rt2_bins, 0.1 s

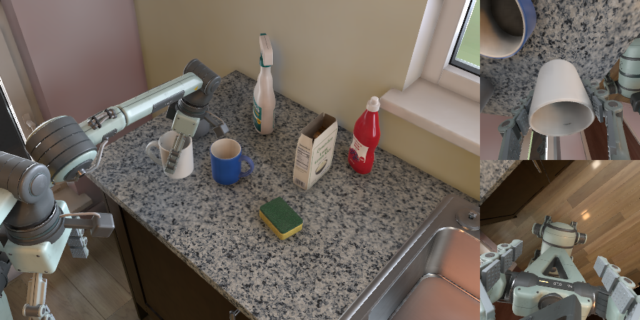R 332 28 1142, 0 0 -100, 0 -100 0, 116. L 398 497 979, -32 3 -95, -11 -99 1, 74. Camera 615 -332 1781, -5 72 -70, 100 7 0

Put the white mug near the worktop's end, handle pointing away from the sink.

0 128 128 128 128 128 128 0 122 135 128 128 128 114 114
